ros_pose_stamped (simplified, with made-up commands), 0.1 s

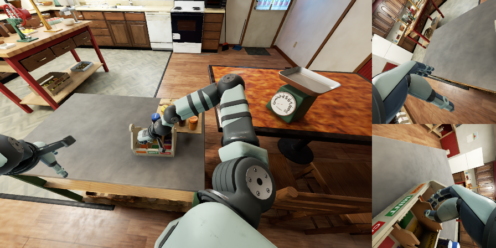R 503 -227 75, 24 -19 -95, 76 65 6, 14, tips 12 26 104, 20 53 105, 5 53 105, -9 34 55. L 499 48 280, 0 0 -100, -100 0 0, 81, tips 13 10 103, 18 -89 104, 3 -89 105, -11 -90 102. Base. Head -50 48. Camera 105 -62 640, 43 -51 -74, -77 -64 0
right_pose: {position: {x: 0.5028, y: -0.2275, z: 0.0746}, orientation: {x: 0.418, y: 0.895, z: -0.038, w: 0.150}}
right_gripper: {position: 0.0143}
right_thumb: {thumb_x: 0.0122, thumb_y: 0.0260, thumb_z: 0.1044}
right_index: {index_x: 0.0199, index_y: 0.0529, index_z: 0.1051}
right_middle: {middle_x: 0.0049, middle_y: 0.0530, middle_z: 0.1050}
right_ring: {ring_x: -0.0085, ring_y: 0.0342, ring_z: 0.0548}
left_pose: {position: {x: 0.4987, y: 0.0482, z: 0.2803}, orientation: {x: 0.707, y: -0.707, z: -0.002, w: 0.000}}
left_gripper: {position: 0.0806}
left_thumb: {thumb_x: 0.0126, thumb_y: 0.0103, thumb_z: 0.1033}
left_index: {index_x: 0.0178, index_y: -0.0890, index_z: 0.1043}
left_middle: {middle_x: 0.0034, middle_y: -0.0895, middle_z: 0.1053}
left_ring: {ring_x: -0.0106, ring_y: -0.0901, ring_z: 0.1021}
base: {forward: 0.0000, left: 0.0000, turn_left: 0.000}
head: {pan: -0.872, tilt: 0.838}

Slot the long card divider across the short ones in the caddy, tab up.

right_pose: {position: {x: 0.5033, y: -0.2326, z: 0.0977}, orientation: {x: 0.430, y: 0.890, z: -0.040, w: 0.148}}
right_gripper: {position: 0.0142}
right_thumb: {thumb_x: 0.0122, thumb_y: 0.0250, thumb_z: 0.1044}
right_index: {index_x: 0.0199, index_y: 0.0536, index_z: 0.1051}
right_middle: {middle_x: 0.0057, middle_y: 0.0530, middle_z: 0.1050}
right_ring: {ring_x: -0.0085, ring_y: 0.0340, ring_z: 0.0556}
left_pose: {position: {x: 0.4986, y: 0.0484, z: 0.2803}, orientation: {x: 0.707, y: -0.707, z: -0.001, w: 0.001}}
base: {forward: 0.0001, left: 0.0001, turn_left: 0.000}
